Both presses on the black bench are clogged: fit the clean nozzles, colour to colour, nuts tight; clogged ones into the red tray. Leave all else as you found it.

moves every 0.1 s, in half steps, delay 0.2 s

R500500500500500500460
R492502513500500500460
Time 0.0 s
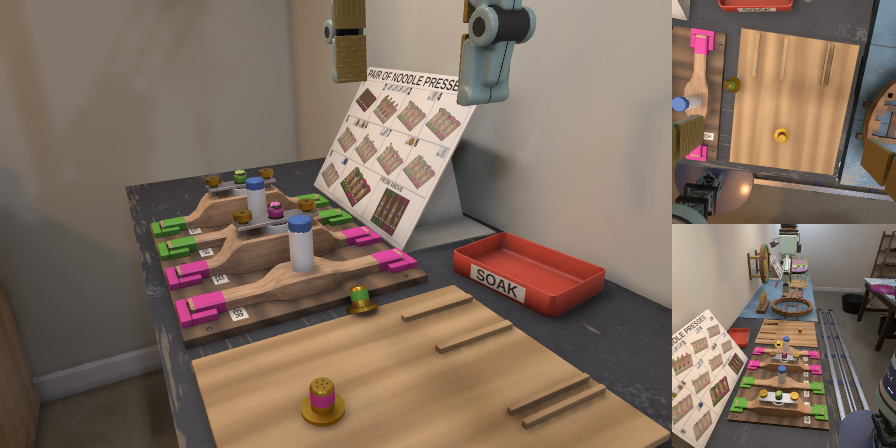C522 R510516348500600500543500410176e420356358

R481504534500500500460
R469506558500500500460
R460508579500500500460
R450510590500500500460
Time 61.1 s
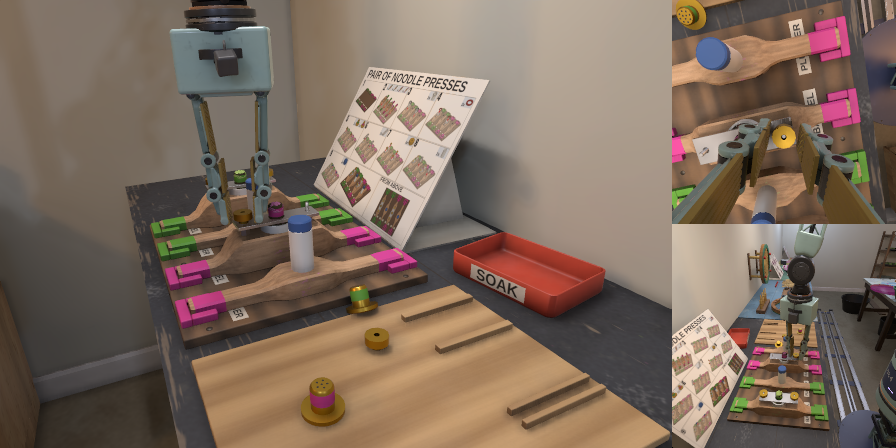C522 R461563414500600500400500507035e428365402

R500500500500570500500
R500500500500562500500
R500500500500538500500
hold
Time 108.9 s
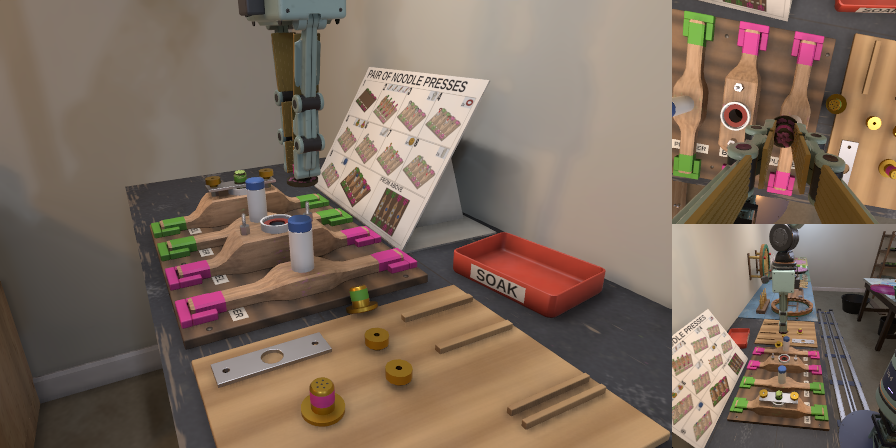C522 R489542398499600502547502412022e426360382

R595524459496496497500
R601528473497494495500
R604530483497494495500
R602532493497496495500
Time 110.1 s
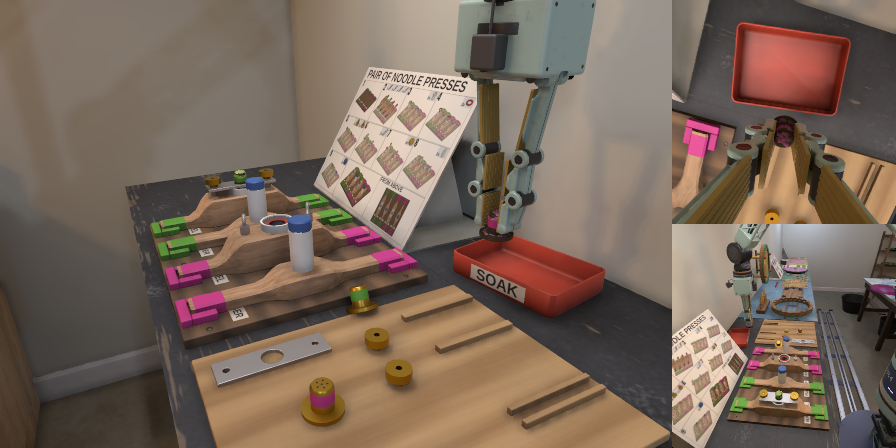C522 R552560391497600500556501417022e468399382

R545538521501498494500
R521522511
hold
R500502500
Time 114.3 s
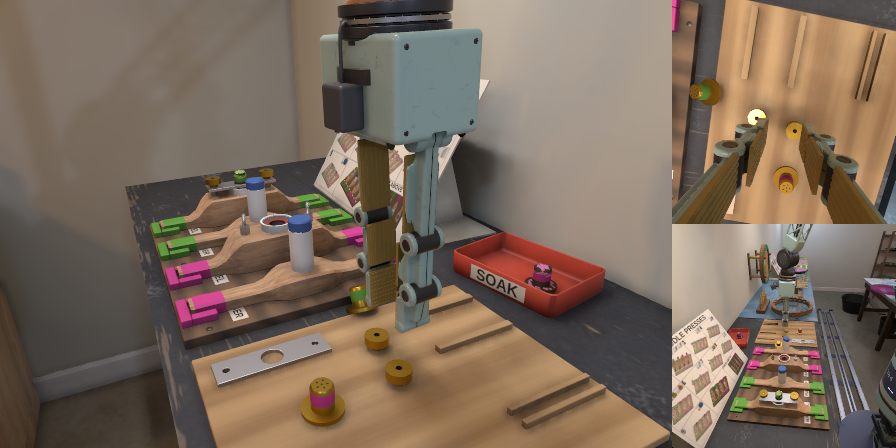C522 R505565349502600501546500411041e449377354

R438516452
R458520468
R480516485
R495506495
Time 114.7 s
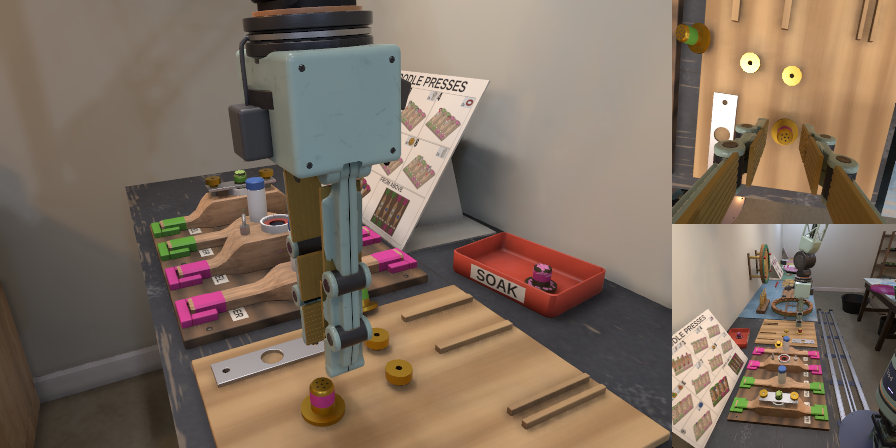C522 R492568338502600501544500410041e446375346

hold
hold
hold
hold
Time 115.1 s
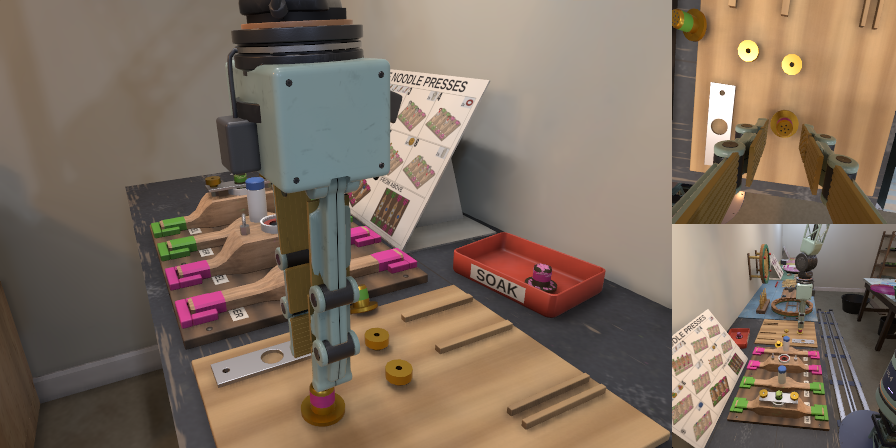C522 R491569337500600500544500410041e446376346

R500524500
R500546500
R502550500
R500534500500502500500
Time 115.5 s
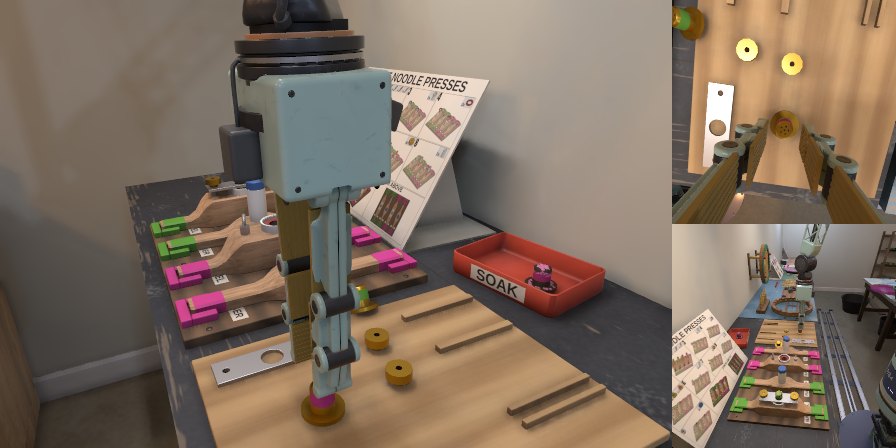C522 R491574337500600500544500410041e450379345

R500518500
hold
hold
R500498500500500500473
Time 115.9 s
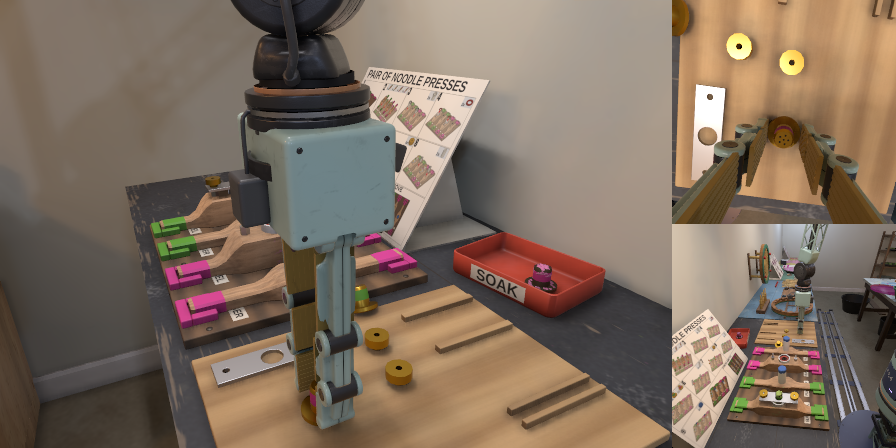C522 R491579337500600500543500410041e454383345

R500500500
hold
hold
hold
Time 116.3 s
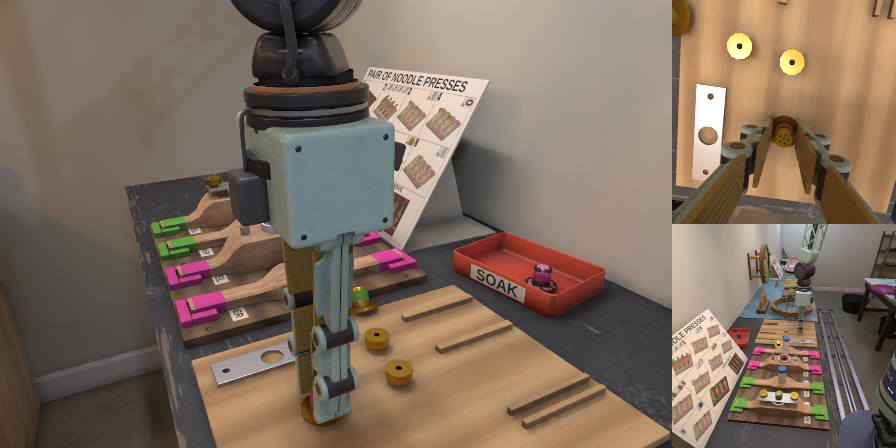C522 R491579337500600500543500410022e454383345

hold
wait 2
R499478504
R496452512
R491432535
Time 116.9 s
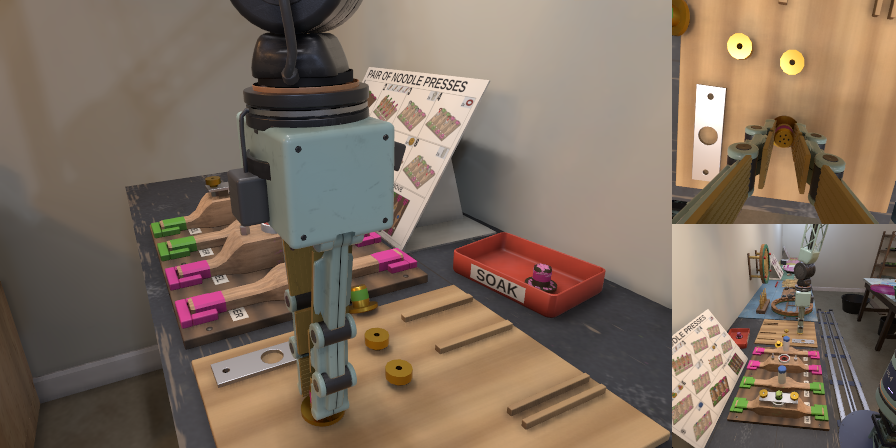C522 R491578338500600500543500410022e452382345

R487430559
R482432578
R479440586
R478450592
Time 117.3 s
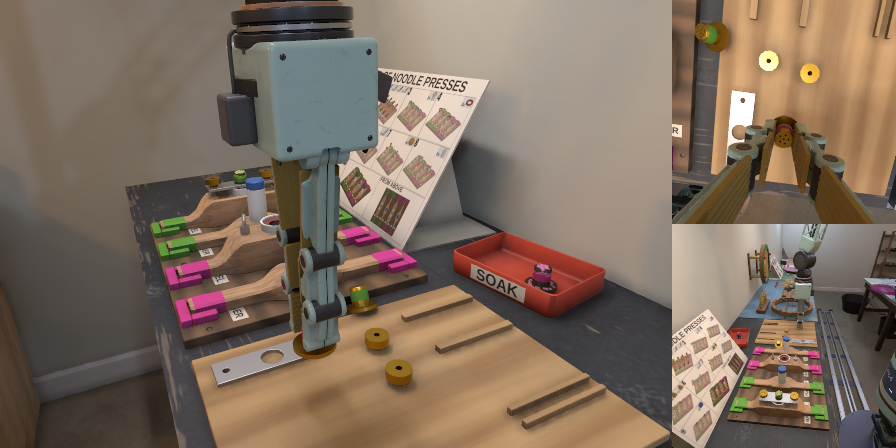C522 R489562349501600499543499410022e441370355

R478454594
R478460596
R477464600
R479470602
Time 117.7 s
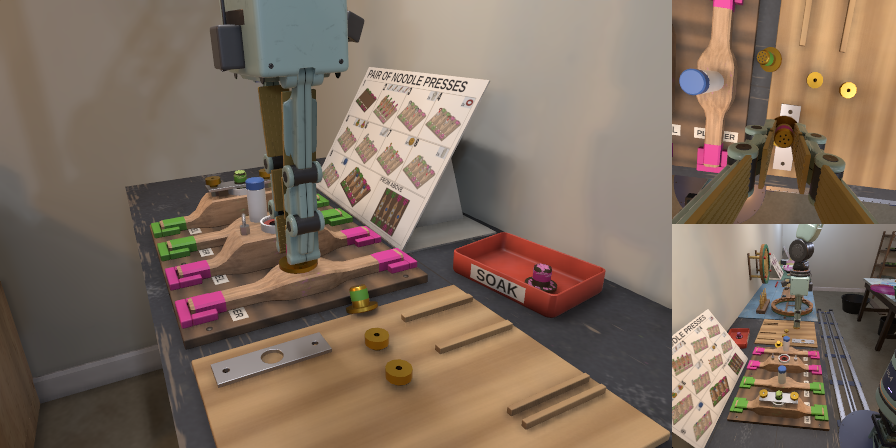C522 R484552370501600498543498410022e430362370

R477476602
R477482602
R477488604
R476496606
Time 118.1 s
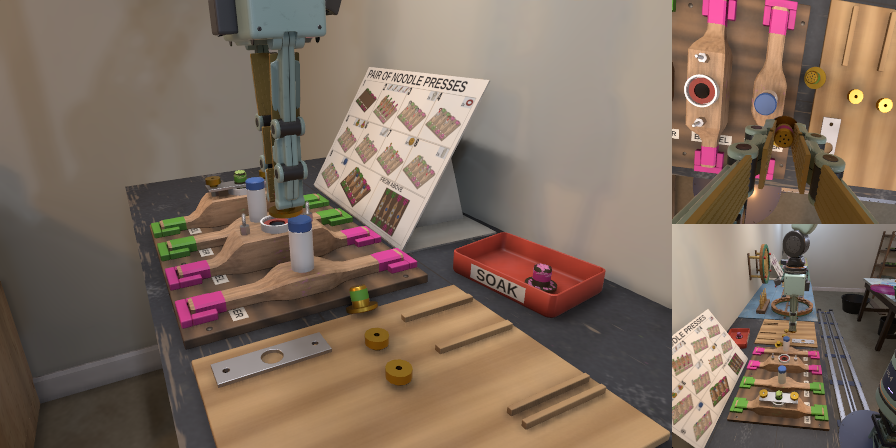C522 R479546392501600498543498410022e423358383

R477510604
R478534592
R483556576
R489564545
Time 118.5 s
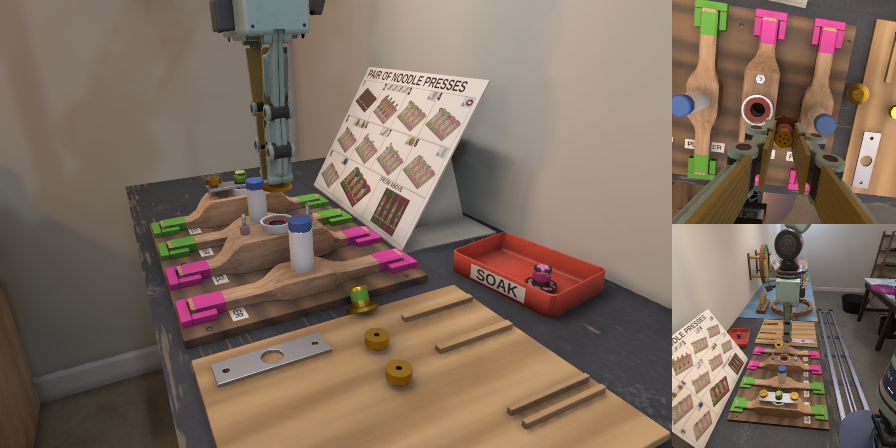C522 R474548414500600498543498410022e422360397

R495556518
R500532502504500499500
hold
hold
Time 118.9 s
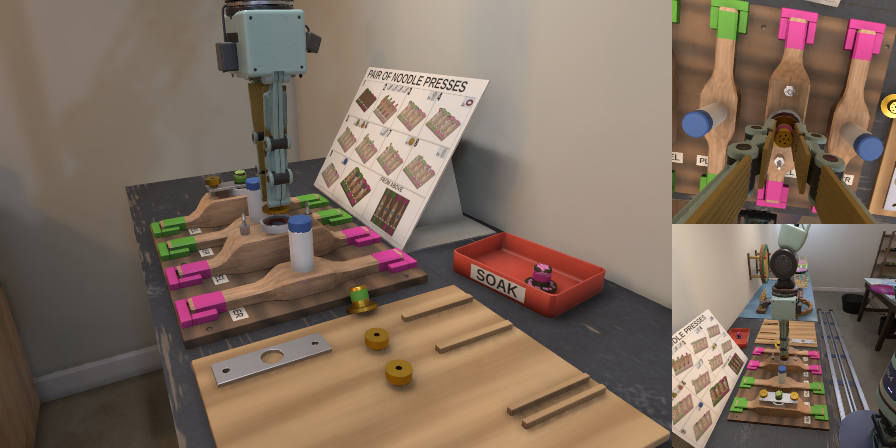C522 R472560420500600500543500410022e429366403

hold
hold
hold
R500508500
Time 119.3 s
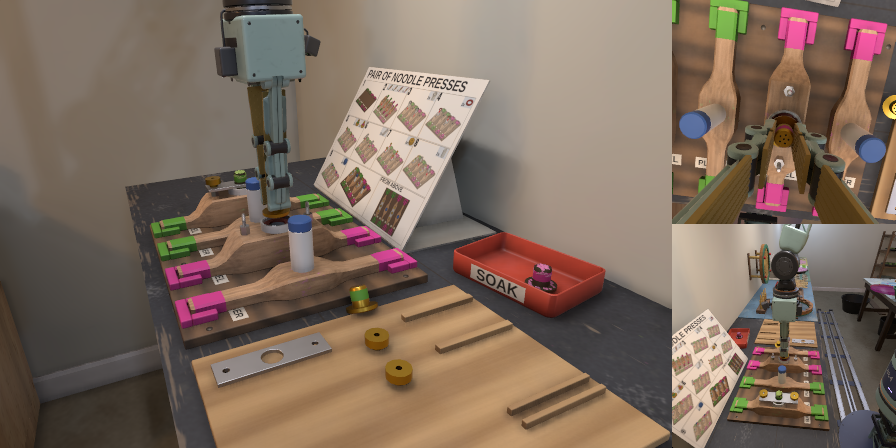C522 R472559420500600500543500410022e429366403

R500516500
R502520500
R500516500
R500508500
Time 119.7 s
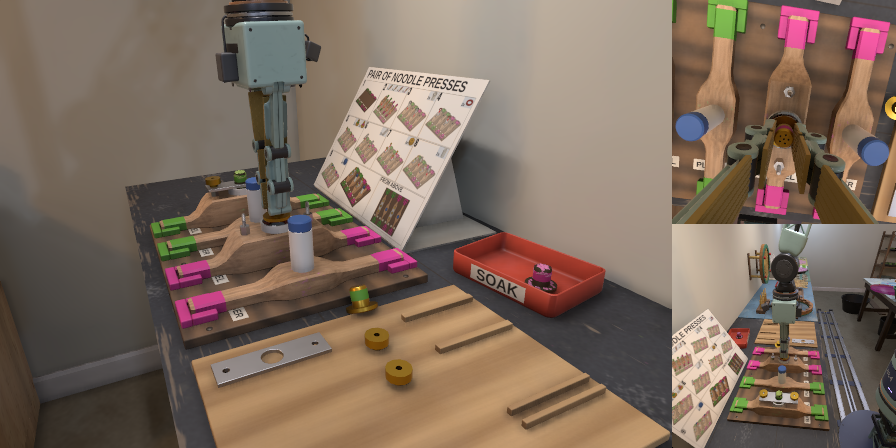C522 R472562420500600500543500410022e432368404

R500502500
hold
hold
R500500500500500500519
hold
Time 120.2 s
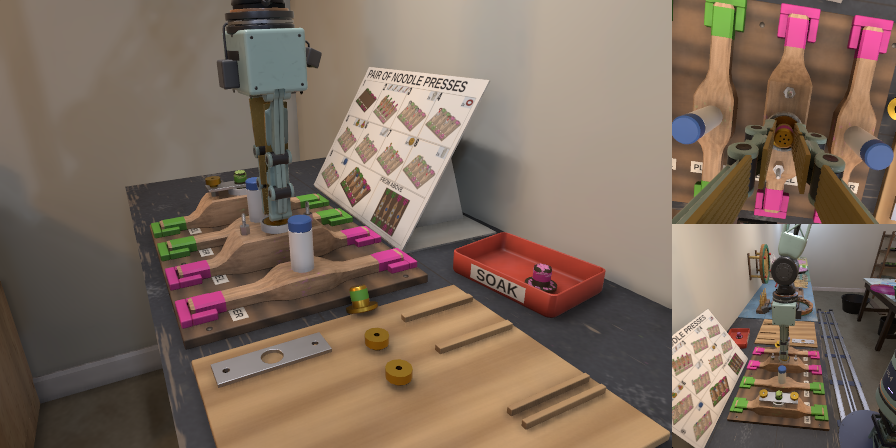C522 R472563420500600500543500410022e433369404

hold
hold
hold
hold
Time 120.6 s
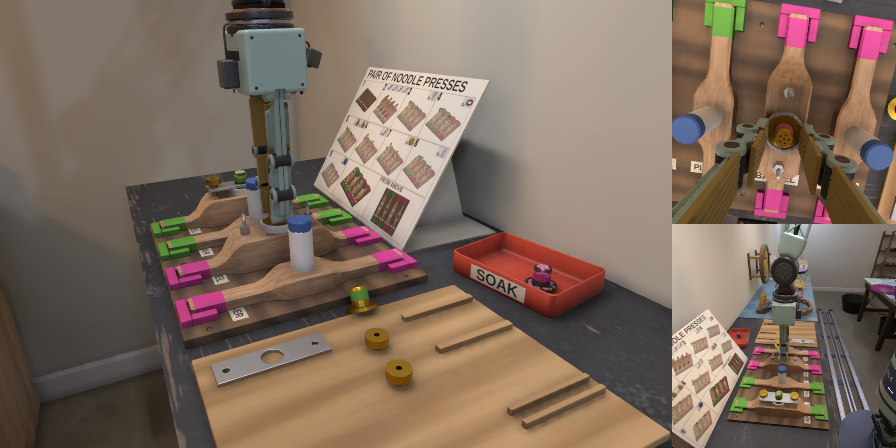C522 R472563420500600500543500410041e433369404

R500478500
R501452494
R500436470
R505440442
R506460416
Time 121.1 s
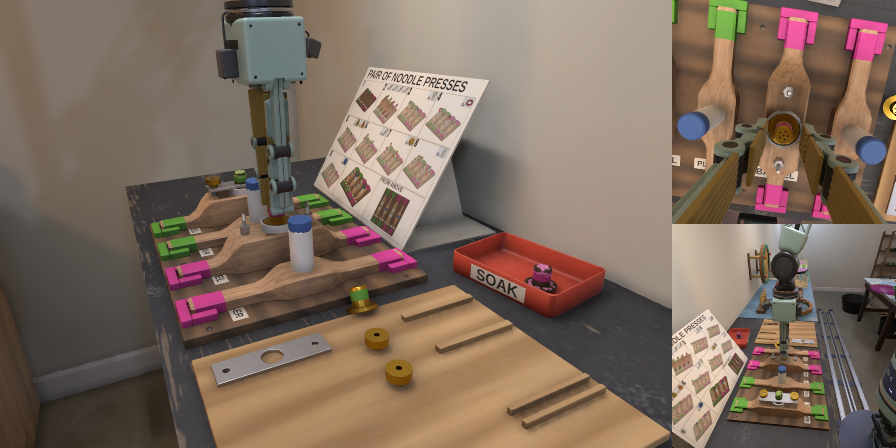C522 R472556419501600500543500410041e426363400

R506482402
R509500396
R508510394
R508520394
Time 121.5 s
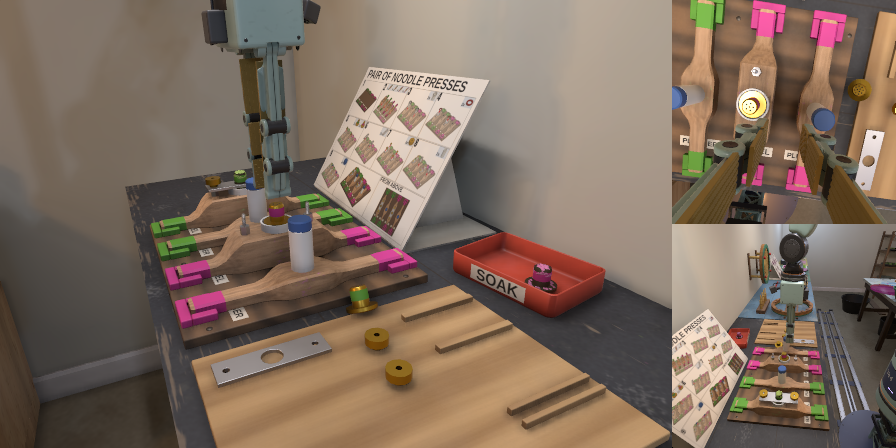C522 R474549400500600501543501410041e423358385

R507528396
R505536398
R506544402
R505554410
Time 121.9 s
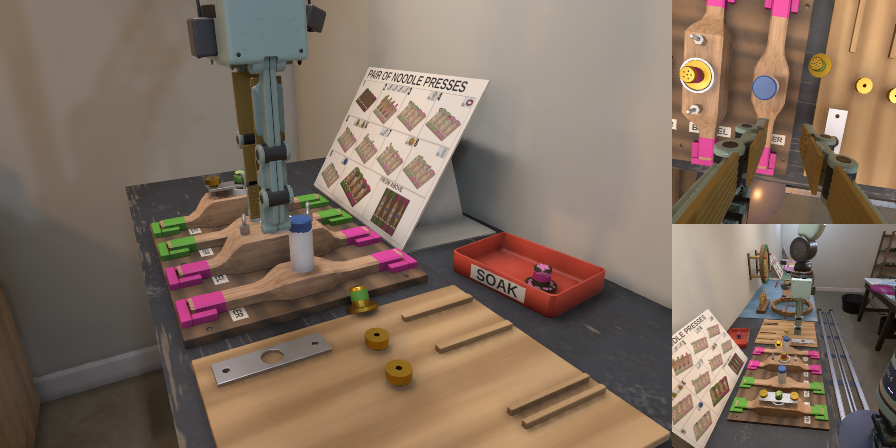C522 R475553377500600502543502410041e430361371

R505564422
R504564448
R500554472
R499530490
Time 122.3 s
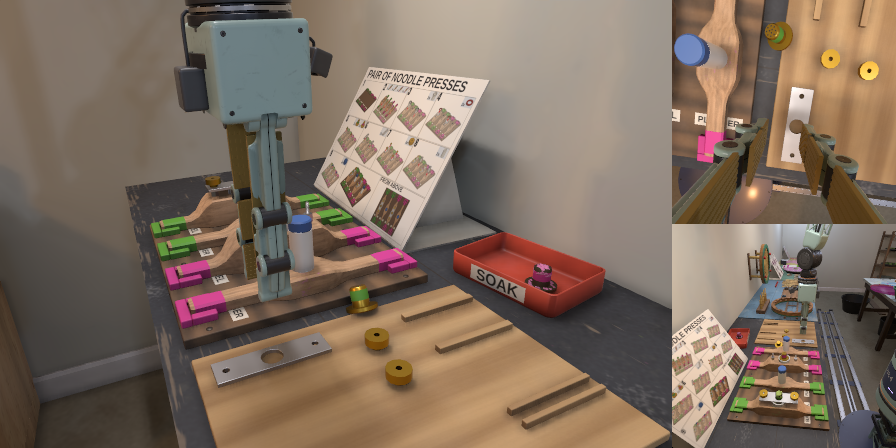C522 R477566359499600502543502410041e441370359

hold
hold
R500514500
R500530500
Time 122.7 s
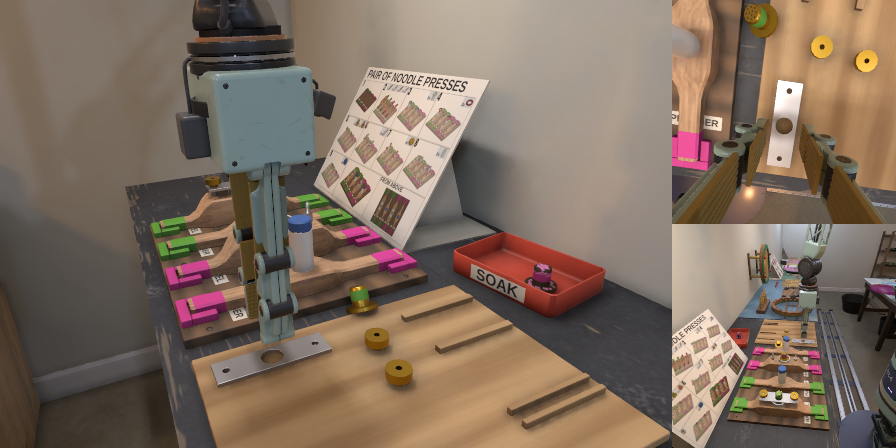C522 R477571357500600501543501410041e445373359

R500540500
R498540500
R500532500
R500522500
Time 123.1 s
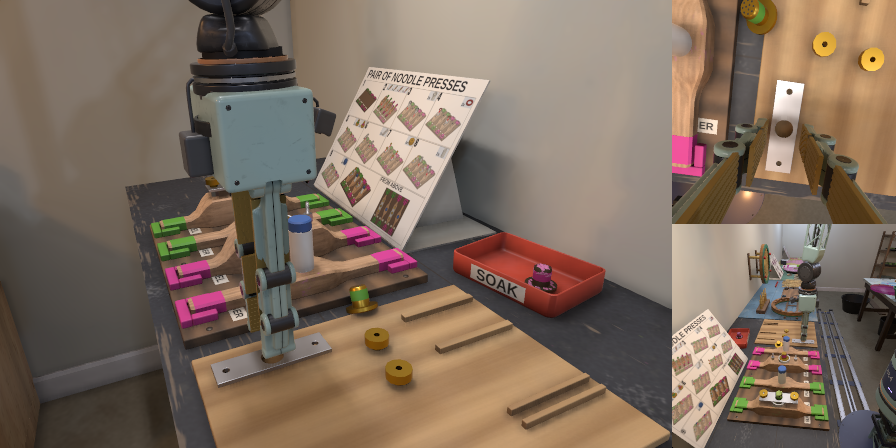C522 R477577357500600500543500410041e451379359

R500510500
hold
hold
R498500500500502500484
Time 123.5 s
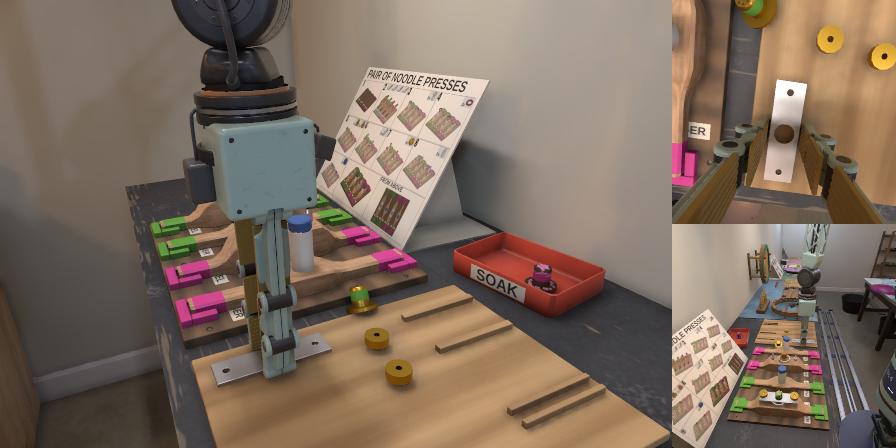C522 R477582357500600500543500410041e454381359

R500500500
R500500500500500500500
hold
hold
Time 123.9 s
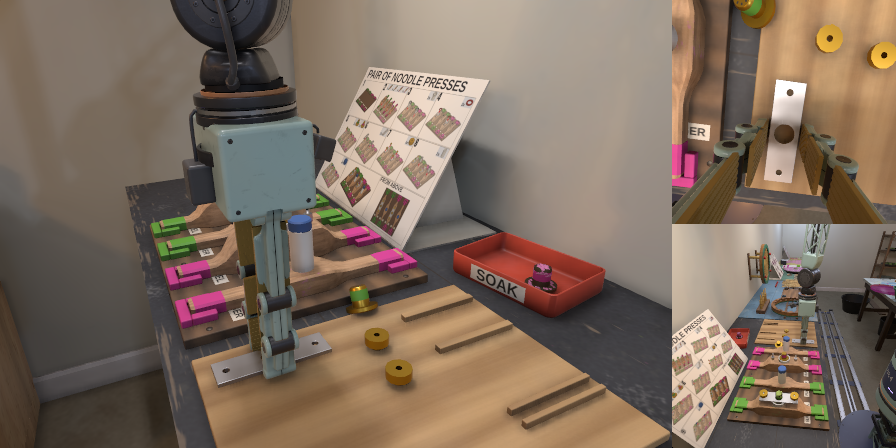C522 R477582357500600500542500409037e454381359

hold
hold
hold
R500478500
R500454502
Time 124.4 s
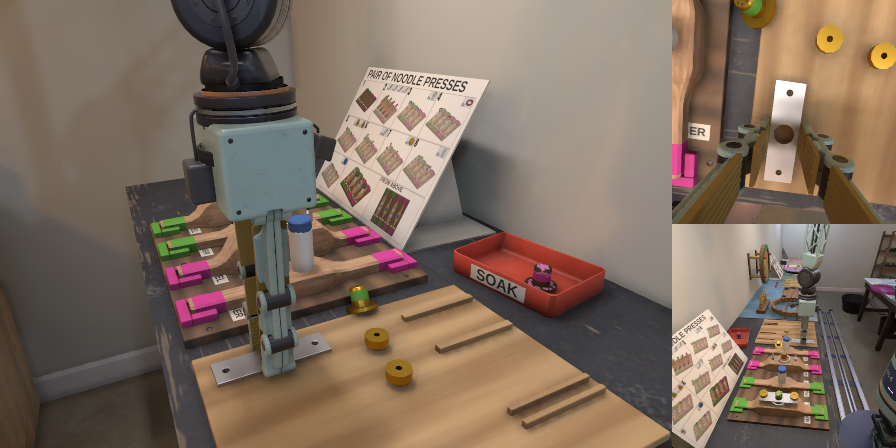C522 R477582357500600500543500409035e454381359

R499426510
R499412522
R496408538
R496418552
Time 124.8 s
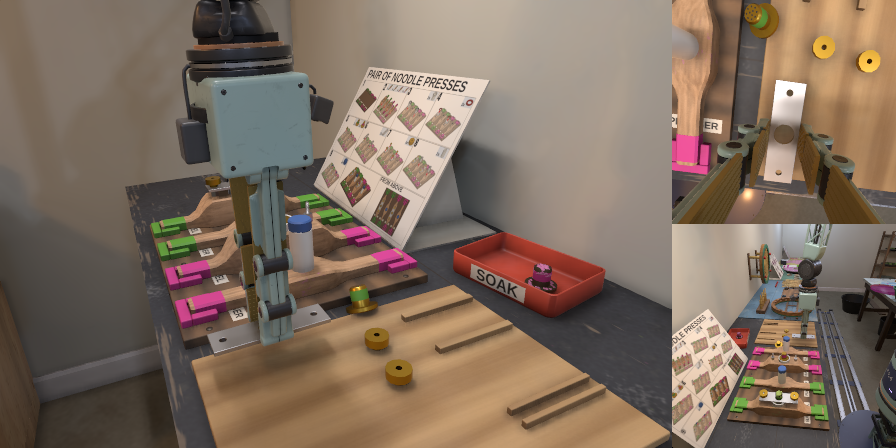C522 R476567359501600500542500409035e441370361

R496432568
R496442582
R494456592
R494468596
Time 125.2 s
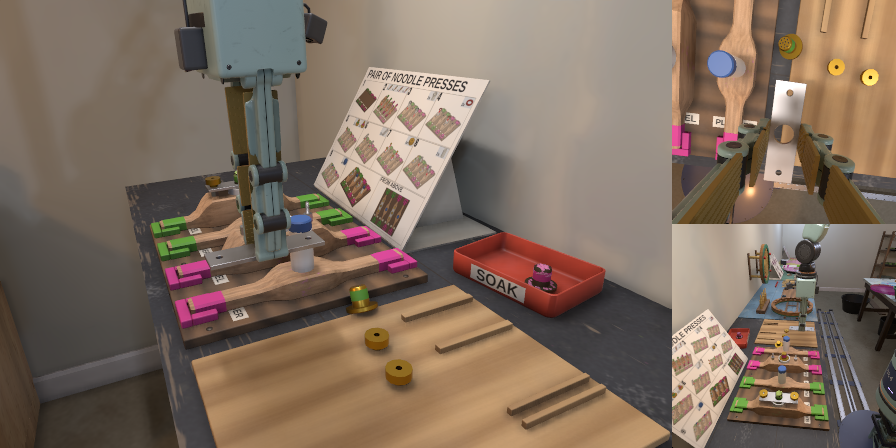C522 R475551374501600499542498409035e426359372

R493482600504498501500
R495492602
R493502602
R493510602
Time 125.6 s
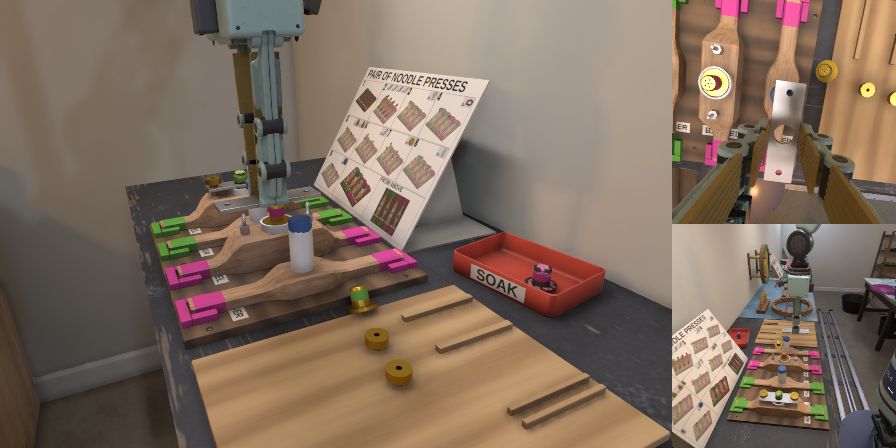C522 R474546395501600498543498410035e421357385

R494522598
R495532590
R495540560
R498540528
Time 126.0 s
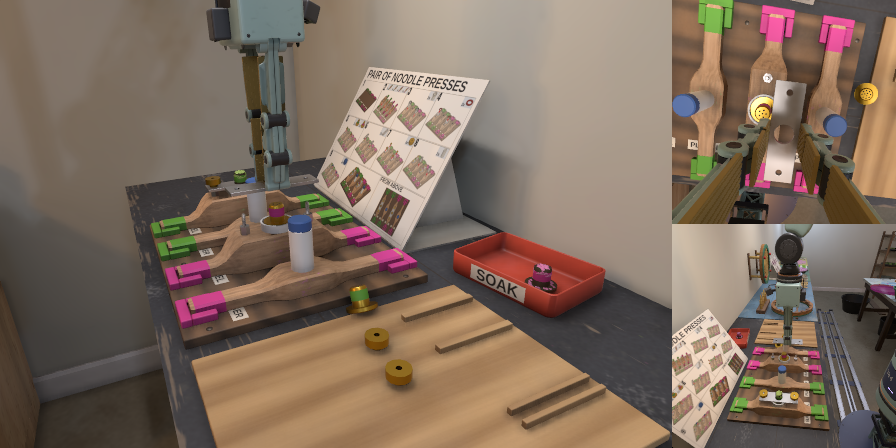C522 R473551416500600498543498410035e423361399

R499526508
R500510502504500501500
hold
hold
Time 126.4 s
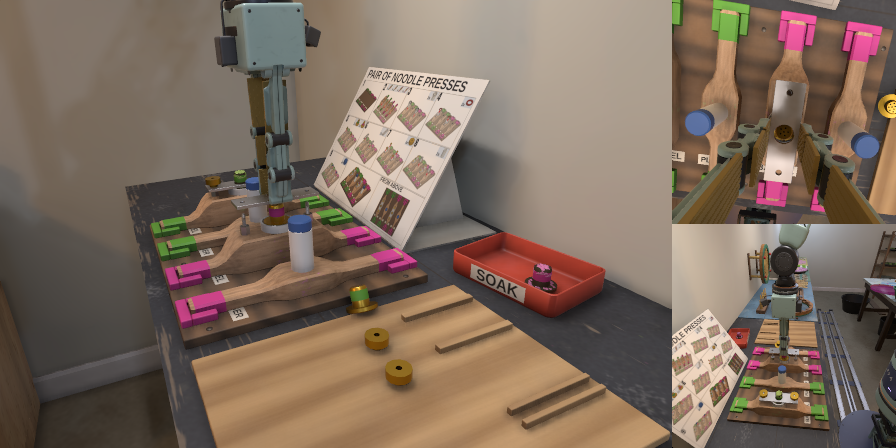C522 R472556420500600500543500410035e427364402

hold
hold
R500506500
R500512498
R500514498
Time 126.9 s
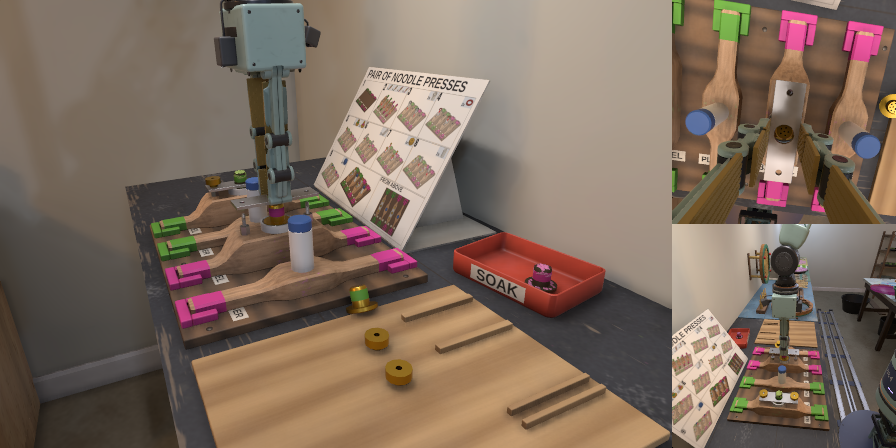C522 R472556420500600500543500410035e428365402

R500512500
R500512502
R500514500
R500514500
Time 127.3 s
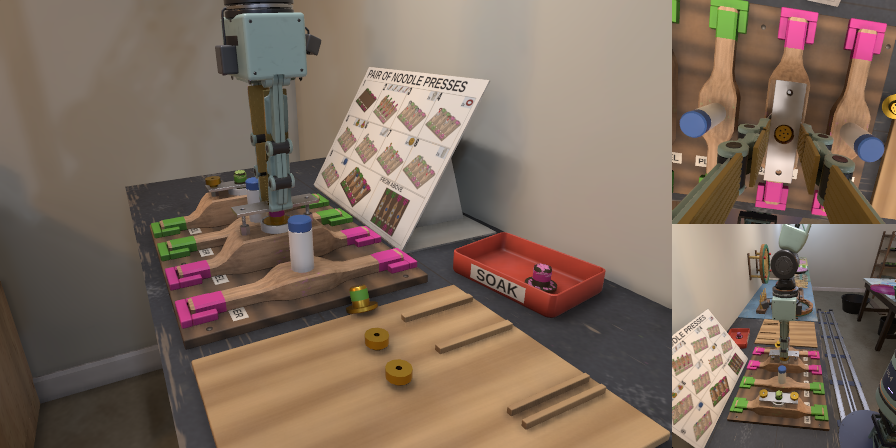C522 R472560420500600500543500410035e430367403

R500514500
R500514500
R500512500
R500506500
